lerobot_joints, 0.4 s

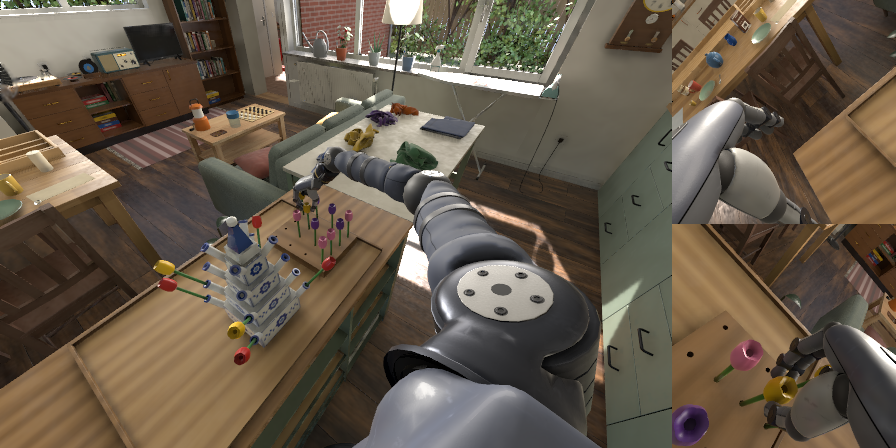R joints 64 54 -69 49 101 -48 -38, 655 -479 145, 0 0 -100, 93 37 0, 22, tips 15 27 124, 24 64 125, 7 64 125, -10 41 66, -21 39 59. L joints 81 58 -48 109 69 -98 41, 534 295 454, 0 0 -100, -100 0 0, 96, tips 15 12 123, 21 -106 124, 4 -106 125, -13 -107 122, -28 -104 102. Torso joints 826. Base. Head -46 43. Camera 108 -59 703, 51 -52 -68, -72 -70 0
{"right_j1.pos": 63.9, "right_j2.pos": 53.5, "right_j3.pos": -69.1, "right_j4.pos": 49.2, "right_j5.pos": 100.8, "right_j6.pos": -48.2, "right_j7.pos": -38.1, "right_grip.pos": 23, "right_thumb_x.pos": 15.1, "right_thumb_y.pos": 27.2, "right_thumb_z.pos": 124.0, "right_index_x.pos": 23.5, "right_index_y.pos": 64.0, "right_index_z.pos": 125.2, "right_middle_x.pos": 6.6, "right_middle_y.pos": 64.0, "right_middle_z.pos": 124.8, "right_ring_x.pos": -9.6, "right_ring_y.pos": 40.5, "right_ring_z.pos": 65.9, "right_little_x.pos": -21.0, "right_little_y.pos": 38.8, "right_little_z.pos": 59.3, "left_j1.pos": 81.2, "left_j2.pos": 58.1, "left_j3.pos": -47.5, "left_j4.pos": 109.3, "left_j5.pos": 69.3, "left_j6.pos": -98.3, "left_j7.pos": 40.9, "left_grip.pos": 100, "left_thumb_x.pos": 15.1, "left_thumb_y.pos": 12.0, "left_thumb_z.pos": 123.1, "left_index_x.pos": 21.1, "left_index_y.pos": -105.7, "left_index_z.pos": 124.2, "left_middle_x.pos": 4.0, "left_middle_y.pos": -106.2, "left_middle_z.pos": 125.3, "left_ring_x.pos": -12.5, "left_ring_y.pos": -106.9, "left_ring_z.pos": 121.5, "left_little_x.pos": -28.1, "left_little_y.pos": -104.4, "left_little_z.pos": 102.2, "t1.pos": 826.0, "forward.pos": 0.0, "left.pos": 0.0, "turn_left.pos": 0.0, "pan.pos": -45.8, "tilt.pos": 43.0}

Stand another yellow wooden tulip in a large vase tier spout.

{"right_j1.pos": 68.6, "right_j2.pos": 56.4, "right_j3.pos": -72.3, "right_j4.pos": 53.6, "right_j5.pos": 100.5, "right_j6.pos": -50.4, "right_j7.pos": -34.1, "right_grip.pos": 5, "right_thumb_x.pos": 16.1, "right_thumb_y.pos": 39.3, "right_thumb_z.pos": 122.0, "right_index_x.pos": 22.6, "right_index_y.pos": 59.2, "right_index_z.pos": 123.1, "right_middle_x.pos": 5.7, "right_middle_y.pos": 57.9, "right_middle_z.pos": 122.8, "right_ring_x.pos": -9.5, "right_ring_y.pos": 40.5, "right_ring_z.pos": 60.6, "right_little_x.pos": -20.0, "right_little_y.pos": 39.9, "right_little_z.pos": 54.1, "left_j1.pos": 81.4, "left_j2.pos": 58.1, "left_j3.pos": -47.5, "left_j4.pos": 109.2, "left_j5.pos": 69.4, "left_j6.pos": -98.5, "left_j7.pos": 40.9, "left_grip.pos": 100, "left_thumb_x.pos": 15.1, "left_thumb_y.pos": 12.0, "left_thumb_z.pos": 123.1, "left_index_x.pos": 21.1, "left_index_y.pos": -105.7, "left_index_z.pos": 124.2, "left_middle_x.pos": 4.0, "left_middle_y.pos": -106.2, "left_middle_z.pos": 125.3, "left_ring_x.pos": -12.5, "left_ring_y.pos": -106.9, "left_ring_z.pos": 121.5, "left_little_x.pos": -28.1, "left_little_y.pos": -104.4, "left_little_z.pos": 102.2, "t1.pos": 825.0, "forward.pos": 0.2, "left.pos": 0.0, "turn_left.pos": 0.0, "pan.pos": -45.7, "tilt.pos": 43.0}
